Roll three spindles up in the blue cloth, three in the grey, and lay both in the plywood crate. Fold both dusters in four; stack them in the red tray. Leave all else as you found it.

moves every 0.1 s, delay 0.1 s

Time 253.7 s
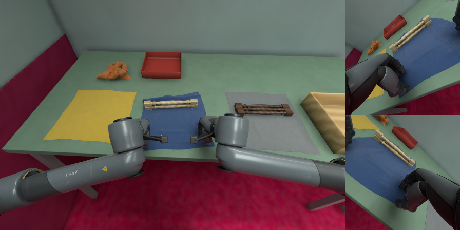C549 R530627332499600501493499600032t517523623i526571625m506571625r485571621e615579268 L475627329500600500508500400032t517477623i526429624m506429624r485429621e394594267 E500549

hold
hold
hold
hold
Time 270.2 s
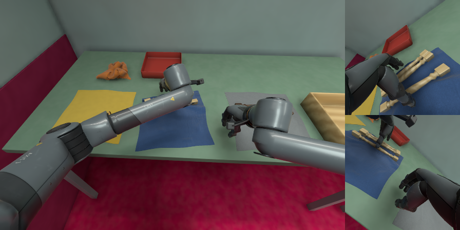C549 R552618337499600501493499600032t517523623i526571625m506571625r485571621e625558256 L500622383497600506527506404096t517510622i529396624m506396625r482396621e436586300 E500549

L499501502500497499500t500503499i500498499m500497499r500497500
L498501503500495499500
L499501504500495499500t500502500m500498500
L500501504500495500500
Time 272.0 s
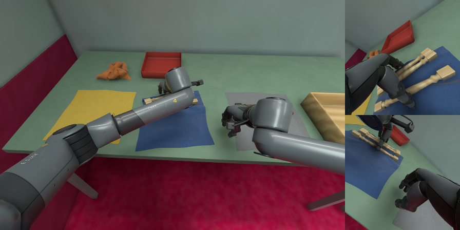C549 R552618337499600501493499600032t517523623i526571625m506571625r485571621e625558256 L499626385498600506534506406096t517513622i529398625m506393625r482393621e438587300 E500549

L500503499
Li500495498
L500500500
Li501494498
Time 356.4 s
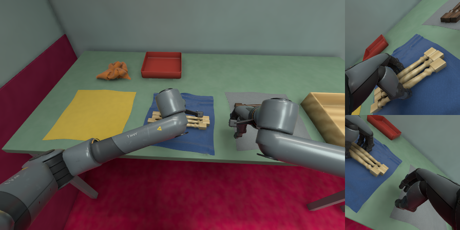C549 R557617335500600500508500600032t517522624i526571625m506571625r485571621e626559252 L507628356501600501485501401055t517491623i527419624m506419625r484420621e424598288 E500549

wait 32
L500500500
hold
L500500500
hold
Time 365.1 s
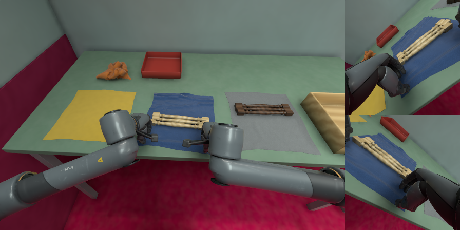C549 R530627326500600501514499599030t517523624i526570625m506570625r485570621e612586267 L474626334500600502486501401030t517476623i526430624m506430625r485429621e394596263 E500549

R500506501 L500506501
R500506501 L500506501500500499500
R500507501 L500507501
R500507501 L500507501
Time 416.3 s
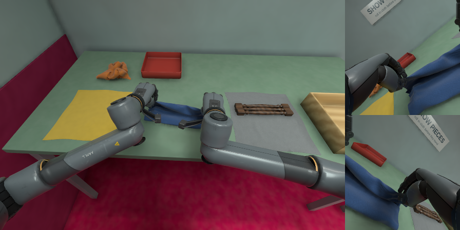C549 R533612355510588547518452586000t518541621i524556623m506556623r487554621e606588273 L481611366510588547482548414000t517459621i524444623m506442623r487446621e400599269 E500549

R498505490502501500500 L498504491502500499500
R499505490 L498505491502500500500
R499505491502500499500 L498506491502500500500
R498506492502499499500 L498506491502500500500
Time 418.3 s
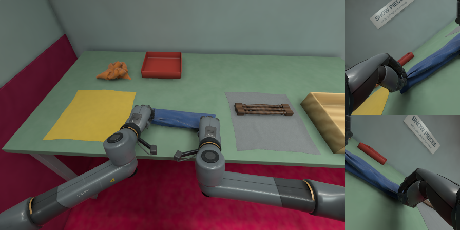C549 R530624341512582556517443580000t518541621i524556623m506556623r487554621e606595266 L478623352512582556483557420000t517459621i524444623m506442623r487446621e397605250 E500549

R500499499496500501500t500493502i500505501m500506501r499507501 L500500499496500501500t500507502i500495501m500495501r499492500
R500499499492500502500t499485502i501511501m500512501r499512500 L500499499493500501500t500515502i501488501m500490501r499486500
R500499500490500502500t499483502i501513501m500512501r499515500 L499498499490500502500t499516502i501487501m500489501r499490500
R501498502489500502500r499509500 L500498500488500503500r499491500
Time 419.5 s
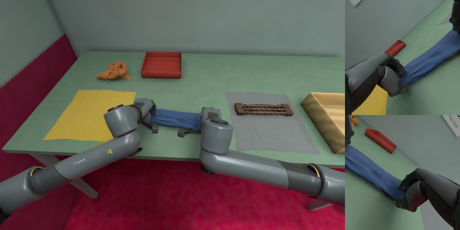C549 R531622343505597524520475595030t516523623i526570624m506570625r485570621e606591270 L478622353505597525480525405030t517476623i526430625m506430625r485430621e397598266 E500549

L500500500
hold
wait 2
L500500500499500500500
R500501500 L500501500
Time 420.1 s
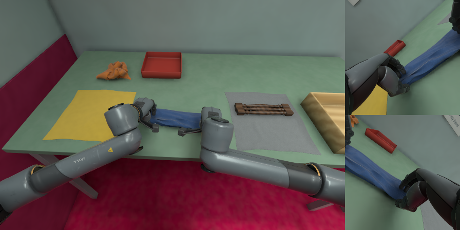C549 R531622343505597524520475595030t516523623i526570624m506570625r485570621e606591270 L478622353505597524480525405030t517476623i526430625m506430625r485430621e397597266 E500549

R500502501499500500500 L500502500499500500500
R501502501498500500500 L499503500498500500500
R501502501498501500500 L499502499498500500500e498496502
R501502500497501500500 L499502499498500500500
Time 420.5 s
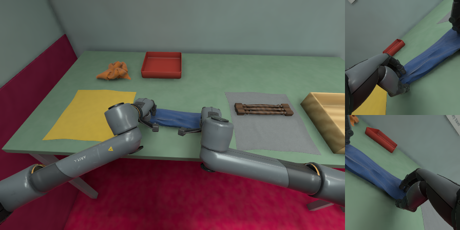C549 R531623344505597523520477595030t516523623i526570624m506570625r485570621e606591271 L478623353505597522480522405030t517476623i526430625m506430625r485430621e397597267 E500549

R500501499 L500502498498500500500
R500500498498500501500 L499501497498500500500
R499500497 L500499496498500500500
R499500497498500500500 L499499496
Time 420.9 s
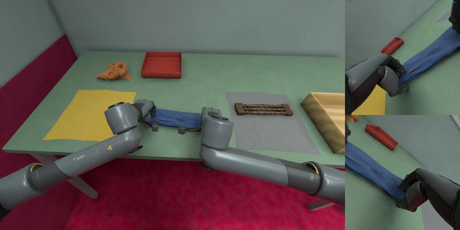C549 R531624343504598519521480596030t516523623i526570624m506570625r485570621e606591271 L477624352504598519480519404030t517476623i526430625m506430625r485430621e396596267 E500549

R499500497 L499499496498500500500
R499499497499500501500 L499500496
R499500496498500501500 L499500496498500501500
R500500496 L499500496
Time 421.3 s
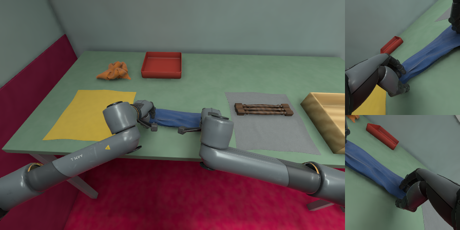C549 R531624342504598517521482596030t516523623i526570624m506570625r485570621e606591271 L477624350504599517480517404030t517476623i526430625m506430625r485430621e396596267 E500549

R500500497498500500500 L500499496498500500500
R499500497498500500500 L499500496498500500500
R499500496498500500500 L499500496498500501500
R499500496498500501500 L499500496498500501500
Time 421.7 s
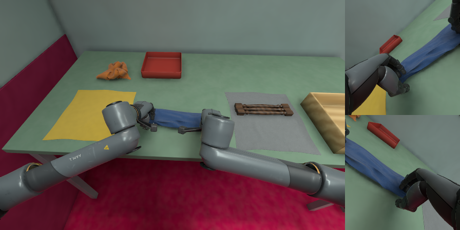C549 R531624340504599514521485597030t516523623i526570624m506570625r485570621e606592271 L477624348504599514480514403030t517476623i526430625m506430625r485430621e395596267 E500549

R499500497498500501500 L499501497498500500500
R500501497498500500500 L499501497498500500500
R499501496498500500500 L499501496498500501500
R499501496498500501500 L499501496498500501500
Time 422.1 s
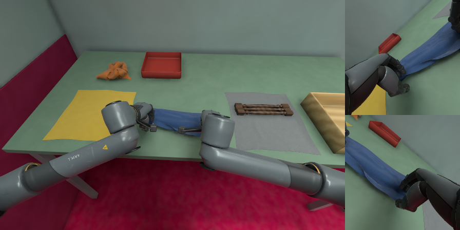C549 R530624339503599511521488597030t516523623i526570624m506570625r485570621e606592270 L476624347503599511480511403030t517476623i526430625m506430625r485430621e395595267 E500549

R499501496497500501500 L500501496498500500500
R500502496 L500501496497500500500
R499502496498500500500 L499502496
R499502496498500500500 L499501497498500501500
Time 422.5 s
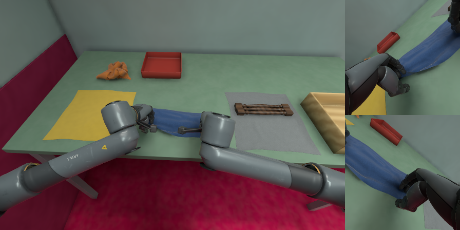C549 R530625337502600508521492597030t516523623i526570624m506570625r485570621e606592270 L476625345502600507480507402030t517476623i526430625m506430625r485430621e395595267 E500549

R499501497498500500500 L499502497498500501500
R500501497498500500500 L500502497498500500500
R499501497498500501500 L499502496498500500500
R499502496 L499501496
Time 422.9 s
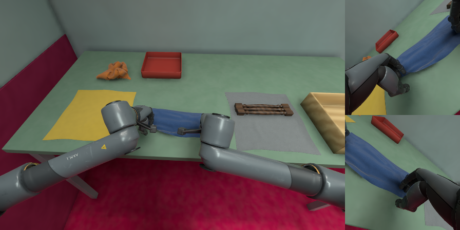C549 R530625335502600505521495598030t516523623i526570624m506570625r485570621e605593270 L475626343502600504480505402030t517476623i526430625m506430625r485430621e395595267 E500549

R499502496499500500500 L499501496499500501500
R500502496498500500500 L499502496498500501500
R499502496 L499502496
R499501496 L500501496499500500500
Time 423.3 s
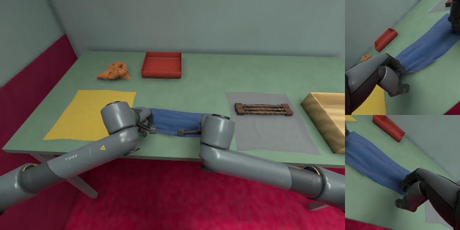C549 R529626333501600502521498598030t516523623i526570624m506570625r485570621e605593269 L475626342501600502480502402030t517476623i526430625m506430625r485430621e395595266 E500549

R499501496 L500501496
R500501496499500500500e502497500 L499501496
R499501496 L499501496499500500500
R499500496 L499501496
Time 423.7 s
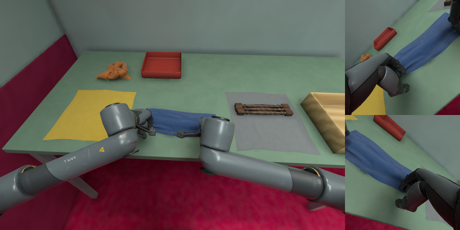C549 R529627332501600501521499598030t516523623i526570624m506570624r485570621e605593269 L475627340501600501480501402030t517476623i526430625m506430625r485430621e394595265 E500549

R499500496 L499501496
R499501496 L499500496
R499501496499500500500 L499500496
R500501497 L499501497
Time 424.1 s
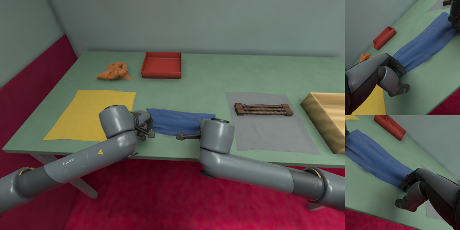C549 R529627330501600501521499598030t516523623i526570624m506570625r485570621e606593269 L474627338501600500480501402030t517476623i526430625m506430625r485430621e393595264 E500549

R500500498 L500501498499500500500
hold
R500500499
hold
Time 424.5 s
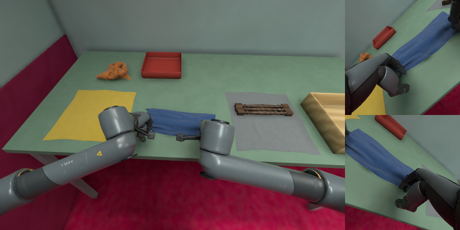C549 R528628329501600500521500598030t516523623i526570624m506570625r485570621e606593268 L474628337501600500480500402030t517476623i526430625m506430625r485430621e393595264 E500549

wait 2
R500496500i500501500r500501500 L500496499t500501500i500499500r500499500
R500491500 L500491500
R500484502500499500500 L499484501
R500478505 L499477503500499500500
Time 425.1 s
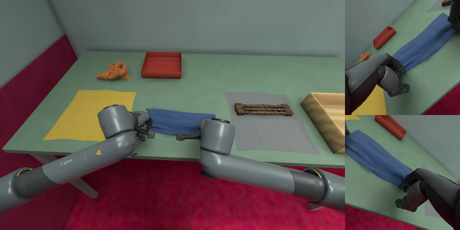C549 R528626329501600500521500598031t516523623i526570624m506570625r485571621e605593269 L474626337501600500480500402030t517477623i526430625m506430625r485429621e393595264 E500549

R501474510500498501500 L498474507500498500500
R501473515500497500500 L497473511500497501500
R501475521500496500500e499487515 L497474515500496501500e503490518
R502477526500495500500 L496477519500495500500
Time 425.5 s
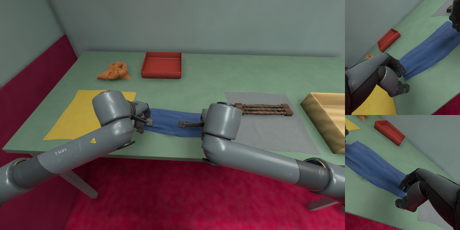C549 R529615333500600500518500598031t516523623i526571624m506570624r485571621e605591273 L473615340500600500483500402031t517477623i526429625m506430625r485429621e394592269 E500549

R503478529500494500500 L494478521500495500500
R502479530500494501500 L494479521500495500500
R502479530500494501500 L495479522501494500500
R503480529500494500500 L495480522500494500500
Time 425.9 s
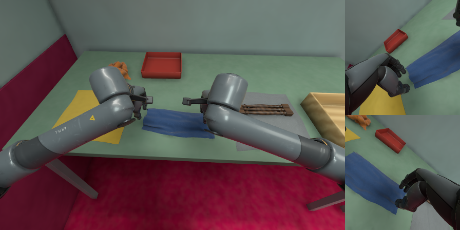C549 R529606345500600499510501600031t516523623i526571624m506570624r485571621e604585279 L471605349500600500490500400031t517477623i526429625m506430625r485429621e396588276 E500549

R502482527501495500500 L494481520500495500500
R502484523501496500500 L495484516500496500500
R501488516500497500500 L497489511501497501500
R501493509500498500500 L499493507501498501500
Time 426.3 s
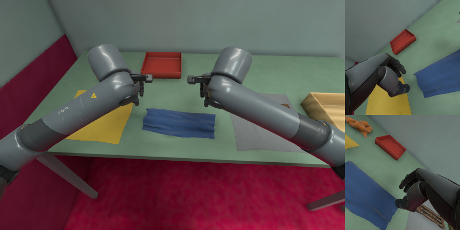C549 R530597357500600500502500600031t516523623i526571624m506570624r485571621e602581285 L469597357500600499498499400031t517477623i526429625m506430625r485429621e399585283 E500549

L499497503500499500500
R500499501
hold
hold
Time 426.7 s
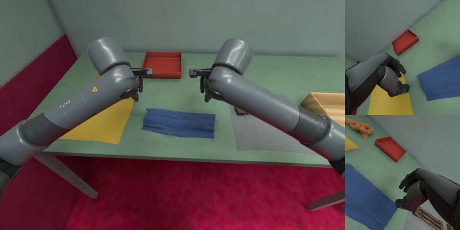C549 R531596359500600499500501600031t516523623i526571624m506570624r485571621e601579286 L468596359500600500500500400031t517477623i526429625m506430625r485429621e400584284 E500549

hold
B500500497
B500500491
B500500483
B500500475
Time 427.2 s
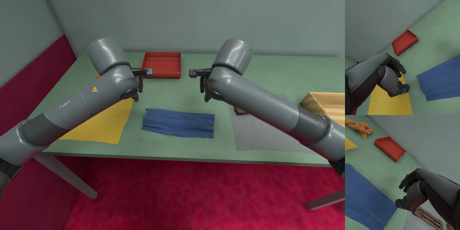C549 R531596359500600499500501600031t516523623i526571624m506570624r485571621e601580286 L468596359500600500500500400031t517477623i526429625m506430625r485429621e400584284 E500549

R502500500 L502500500 B500500469
B500500463
B500500458
R500499499 B500500452
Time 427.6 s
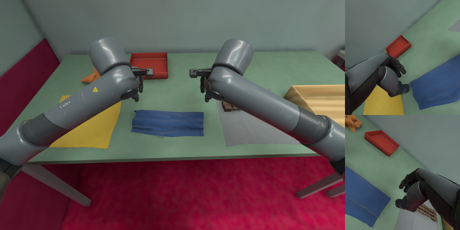C549 R531596359500600499500501600031t516523623i526571624m506570625r485571621e601580286 L468596359500600500500500400031t517477623i526429625m506430625r485429621e400584284 E500549

B500500447
L501499500 B500500442
R501500500 B500500437
B500500432
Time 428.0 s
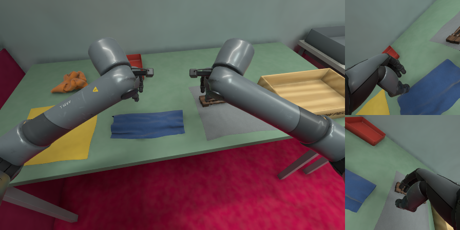C549 R531596359500600499500501600031t516523623i526571624m506570624r485571621e601579286 L468596359500600500500500400031t517477623i526429625m506430625r485429621e401584285 E500549

B500500428
R501500499 L501500500 B500500425
B500500422
B500500419
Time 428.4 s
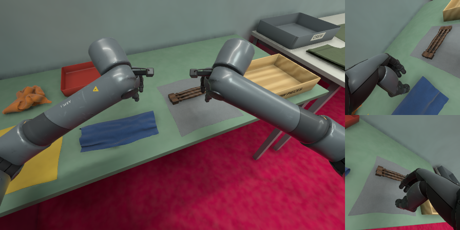C549 R531596359500600499500501600031t516523623i526571624m506570624r485571621e602580286 L469596359500600500500500400031t517477623i526429625m506430625r485429621e401584285 E500549

B500500418
B500500416
B500500415
B500500414
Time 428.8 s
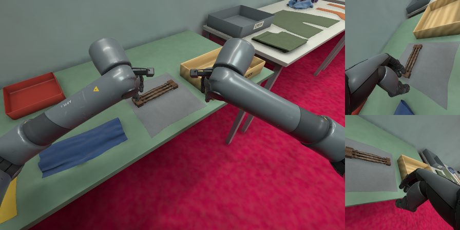C549 R531596359500600499500501600031t516523623i526571624m506570624r485571621e602580285 L469596359500600500500500400031t517477623i526429625m506430625r485429621e401584285 E500549

B500500415
B500500416
B500500418
B500500419
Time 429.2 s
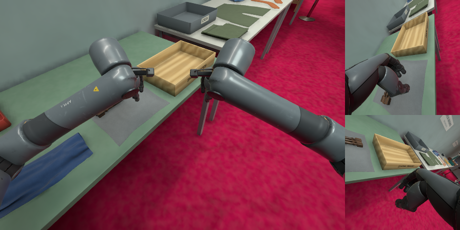C549 R531596359500600499500501600031t516523623i526571624m506570625r485571621e602580285 L469596359500600500500500400031t517477623i526429625m506430625r485429621e401584285 E500549

B500500422
B500500425
B500500429
B500500432
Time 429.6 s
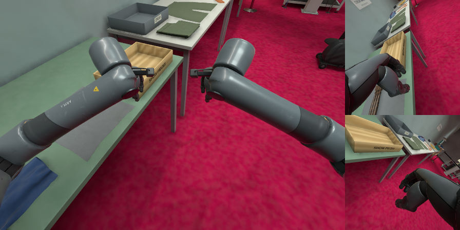C549 R531596359500600499500501600031t516523623i526571624m506570625r485571621e601580285 L469596359500600500500500400031t517477623i526429625m506430625r485429621e401584285 E500549

B500500437
B500500442
L499500499 B500500447
R499499500 B500500452
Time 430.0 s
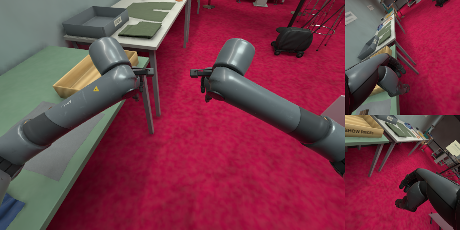C549 R531596359500600499500501600031t516523623i526571624m506570625r485571621e601580286 L469596359500600500500500400031t517477623i526429625m506430625r485429621e401584285 E500549

B500500459
R499500500 B500500465
B500500471
R499500500 L499500500 B500500477
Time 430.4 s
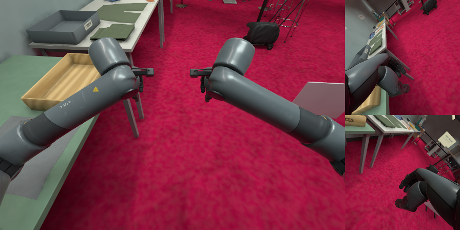C549 R531596359500600499500501600031t516523623i526571624m506570625r485571621e601580286 L468596359500600500500500400031t517477623i526429625m506430625r485429621e400584285 E500549

B500500484
R498499500 L498500500 B500500491
B501500497
R499500500 B507500500
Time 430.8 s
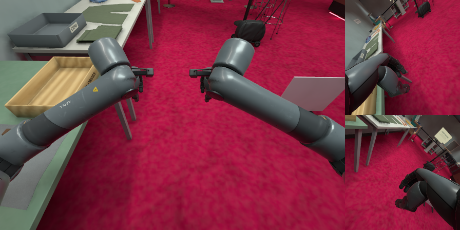C549 R531596359500600500500500600031t516523623i526571624m506570624r485571621e601580286 L468596359500600500500500400031t517477623i526429625m506430625r485429621e400584284 E500549

B516500501
B527500501
B536500500
B545500500
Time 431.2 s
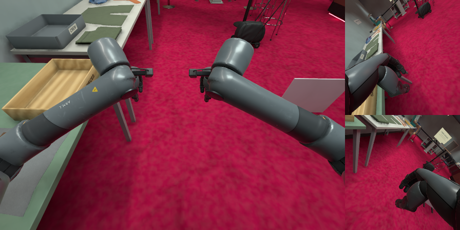C549 R531595360500600500500500600031t516523623i526571624m506570624r485571621e601580287 L468595360500600500500500400031t517477623i526429625m506430625r485429621e400584285 E500549

L500500501 B552500500
B558500500
B563500500
L500501501 B566500500
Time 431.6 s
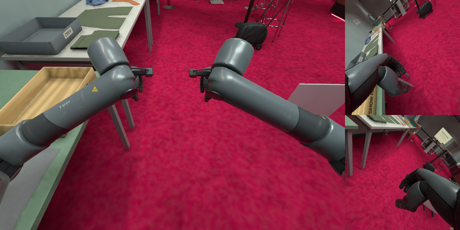C549 R531595359500600500500500600031t516523623i526571624m506570624r485571621e601580286 L468595359500600500500500400031t517477623i526429625m506430625r485429621e400584285 E500549

B567500500
B567500500
B566500501
B562500501
